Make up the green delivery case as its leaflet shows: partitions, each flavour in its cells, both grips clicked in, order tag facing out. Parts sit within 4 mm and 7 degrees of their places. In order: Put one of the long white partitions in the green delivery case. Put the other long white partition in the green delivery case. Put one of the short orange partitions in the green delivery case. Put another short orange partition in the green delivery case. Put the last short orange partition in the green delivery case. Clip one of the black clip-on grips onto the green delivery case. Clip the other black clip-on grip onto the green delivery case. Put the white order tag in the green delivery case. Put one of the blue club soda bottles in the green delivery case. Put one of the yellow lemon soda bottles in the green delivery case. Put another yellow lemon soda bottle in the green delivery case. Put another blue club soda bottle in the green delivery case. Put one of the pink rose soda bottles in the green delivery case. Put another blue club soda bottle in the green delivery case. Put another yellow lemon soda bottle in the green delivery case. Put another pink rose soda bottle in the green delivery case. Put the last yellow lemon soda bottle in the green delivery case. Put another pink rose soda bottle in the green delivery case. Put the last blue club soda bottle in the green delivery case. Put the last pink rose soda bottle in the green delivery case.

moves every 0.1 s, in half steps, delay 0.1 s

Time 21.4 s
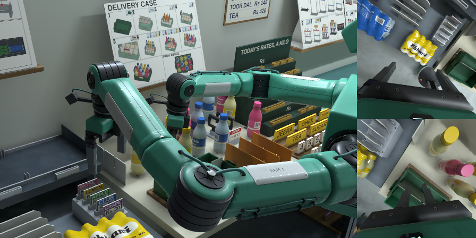C526 R505689584490599494507506600033e583650642 L468653498500600501547499588110e520622423

R462482500497536507500
R460482500497536507500
R458482502499538506500
R456484505499538508500
R456484505499538508500
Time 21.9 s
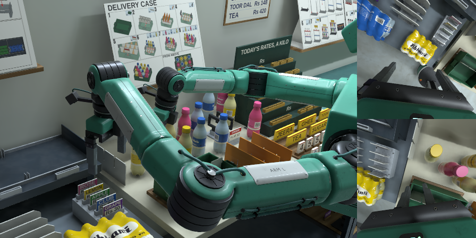C526 R493685585483598497540510591033e578647636 L468653497500600501547499588110e520622423

R454486505499538508500
R450486506501536506500
R453486507501534506500
R458490506501528506500
R469502507501520506500
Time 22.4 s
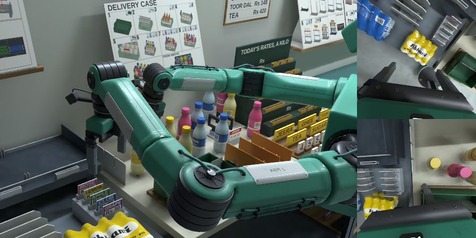C526 R480682586478597504567513573033e573644626 L468653497500600501547499588110e520622423

R479512505501512504500
R490510503500506502500
hold
hold
hold
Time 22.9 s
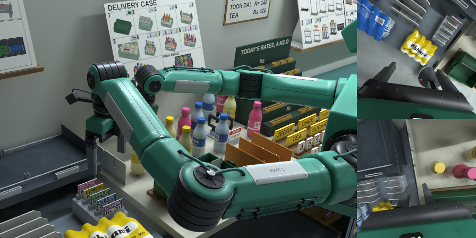C526 R475684587476597506573514567033e572644623 L468653498500600501547499588110e520622423

R500520500
R496542501e496516488
R490560503
R486566504
R486570504
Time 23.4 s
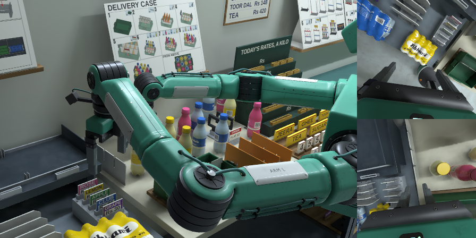C526 R473694587476597506573514567033e571649621 L468653497500600501547499588110e520623423

R486566504
R488554504
R492546503
R494540503
R494532503500500502467
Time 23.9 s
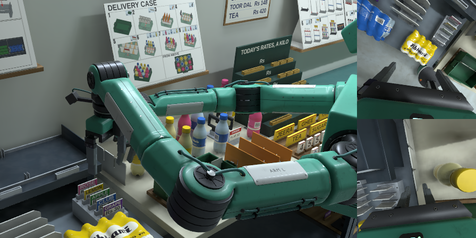C526 R469711588477597506573513567033e570656616 L468653497500600501547499588110e520623423

R496518503
R500506502
hold
hold
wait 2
R504478499
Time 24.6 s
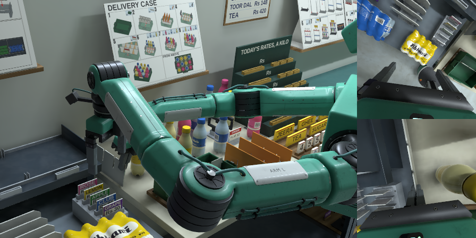C526 R468713588476597506573514567002e570657614 L468653497500600501547499588110e520623423

R506460501500498500500e496478503
R520450501502492500500e504472524
R538452500502486500500e513484543
R559454501502476498500e523494559
R575460503502468498500e529500568
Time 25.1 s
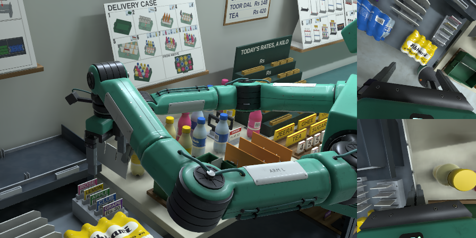C526 R473703588476597505567513573002e573653625 L468653497500600501547499588110e520622423

R581462502504464497500e533498568
R579466500503464495500e531494558
R575468501503464495500e530492552
R575472501504464497500
R573474501504462499500
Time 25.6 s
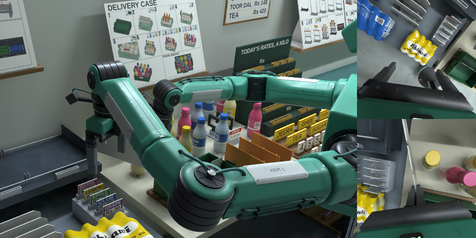C526 R493695588477597501541509591002e583652642 L468653497500600501547499588110e520623423

R573478503504462497500
R573480503504464497500
R571482503502464500500
R571484503502464500500
R573486503502464500500e534496535
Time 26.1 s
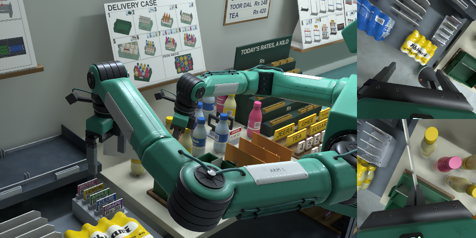C526 R512690589478597496508506600002e593651653 L468653497500600501547499588110e520623423

R573486503504462499500e536490537
R571488503502462500500
R573490503502464500500
R574492505502464500500
R574492505502462502500
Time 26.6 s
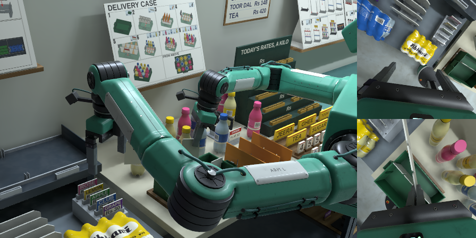C526 R532687589480598491471503596002e603650663 L468653497500600501547499588110e520622423

R576494505502462502500
R580496504502464502500
R580498506502464502500
R578502506502466500500
R572506505502472500500
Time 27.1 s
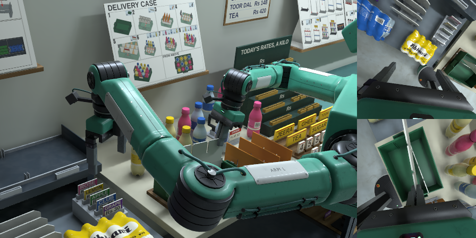C526 R551686590482598488443500582002e615651671 L468653497500600501547499588110e520623423

R553516504500480500500
R533520503500488500500
R516514502
hold
hold
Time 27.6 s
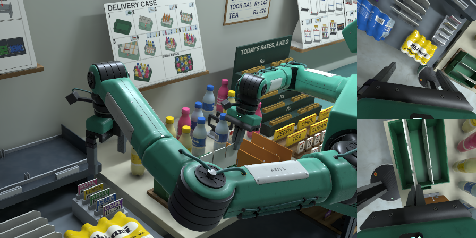C526 R560690591484598486433499574002e621653673 L468653498500600501547499588110e520623423

hold
R502510502
R502520502
R502522502e504508499
R502518502e504502501
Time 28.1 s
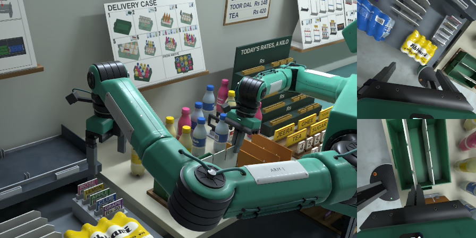C526 R560694591484598487433499574002e621654673 L468653498500600501547499588110e520623423

R502518502
R502520500
R502522500
R502528500
R502536500
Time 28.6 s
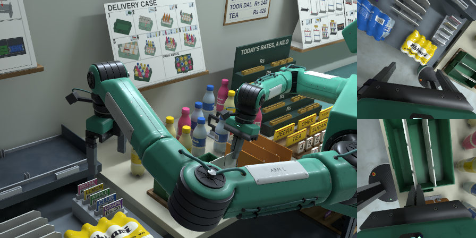C526 R560700591484598487433499574002e622657673 L468653498500600501547499588110e520623423

R502540500
R502542502
R502540502
R502532500
R502522500
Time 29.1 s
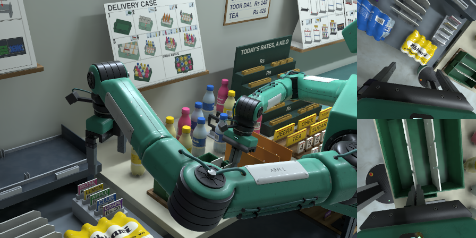C526 R560711591484598487433499574002e624663673 L468653498500600501547499588110e520623423

R502512500
hold
hold
R502500500500500500518
hold
hold
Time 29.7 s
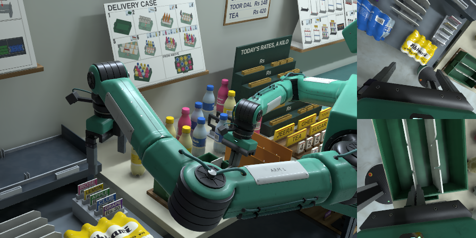C526 R560712591484598487433499574017e624663672 L468653498500600501547499588110e520623423

hold
R502486502
R502466502
R502454502500502500508
R504452501500504500500
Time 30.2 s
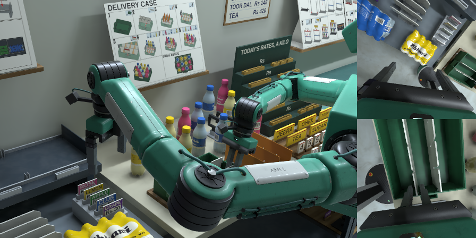C526 R560708591484598487433499574020e624661673 L468653498500600501547499588110e520623423

R505464505500508500500
R505482509502512500500
R508494513502516498500
R510500513502520498500
R510502515502524498500
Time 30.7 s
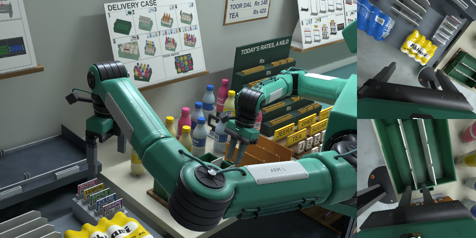C526 R561702593484598489442499581028e624659674 L468653498500600501547499588110e520623423

R513502518502528498500
R513500520501534496500
R513498520501536496500
R513498520501536496500e507492503
R515498520501536494500
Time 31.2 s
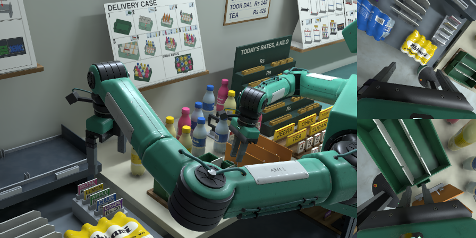C526 R564702598485599496471500596028e627658675 L468653498500600501547499588110e520623423

R515496520501538494500
R515496520501538496500
R513496518501536496500
R513496518501536494500
R515496520499538494500
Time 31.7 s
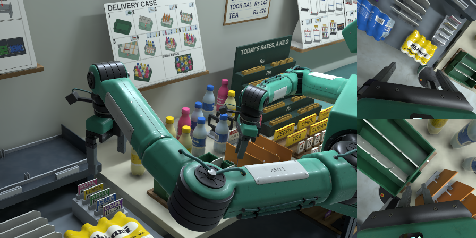C526 R567702603489599501501500600028e630658676 L468653498500600501547499588110e520623423

R515496520499538496500
R515498520499536496500
R515498518499536494500
R515496518499538494500
R513494518499538496500
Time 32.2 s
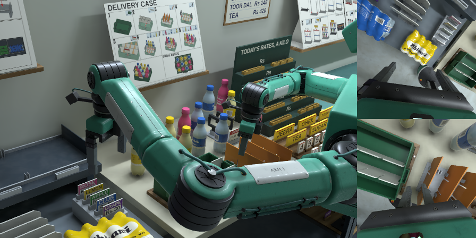C526 R571701609495600503539500592028e634658677 L468653498500600501547499588110e520623423

R513494518497536496500
R515494518497534496500
R515492516497530496500
R512492514497526496500
R510494511498522498500
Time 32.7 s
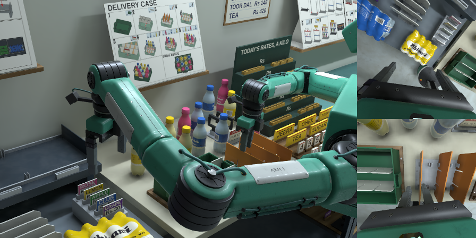C526 R574700613499600501565500576028e638658679 L468653498500600501547499588110e520623423

R507498509498518498500e511492504
R507504509500514498500
R507512507500512498500
R507514503
hold
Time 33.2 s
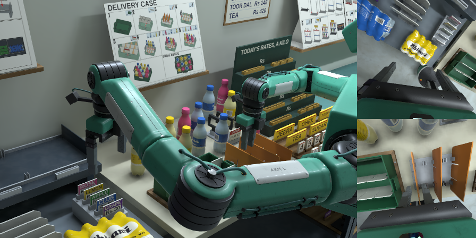C526 R576702615500600500574500568028e641657680 L468653498500600501547499588110e520622423

hold
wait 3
R500498500
R500498498500502500500
hold
hold
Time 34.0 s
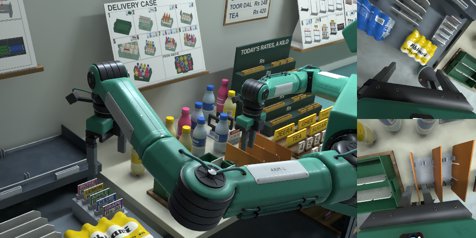C526 R575702615500600500574500567028e641658679 L468653498500600501547499588110e520622423

hold
R502518502500500502500
R502538502
R502544500
R502540500500500502472
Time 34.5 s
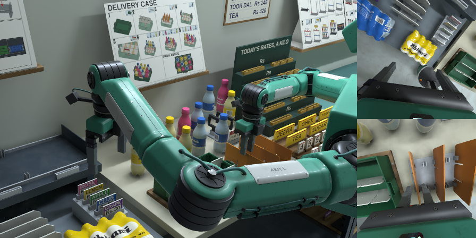C526 R575709615500600500574500567026e642661679 L468653498500600501547499588110e520622423

R502524500
R502508500
hold
hold
R502480500
R502460500
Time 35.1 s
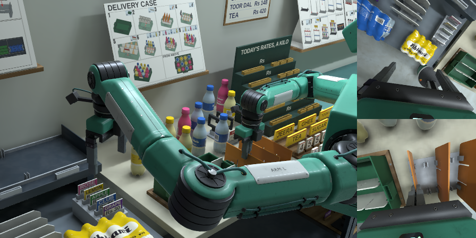C526 R575710615499600500574500567002e643662679 L468653498500600501547499588110e520623423

R497444496
R488438488
R469434470
R450436453
R436442439e396460469
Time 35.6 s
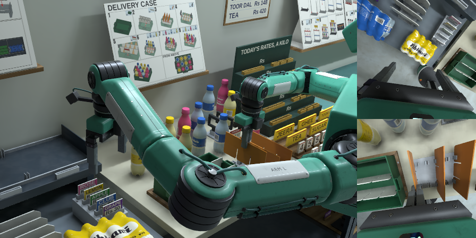C526 R571696611499600500574501567002e630656677 L468653498500600501547499588110e520622423

R431452434e393448460
R426464428e395462451
R424478427e400484440
R422488427e407496435
R420494425e412498430
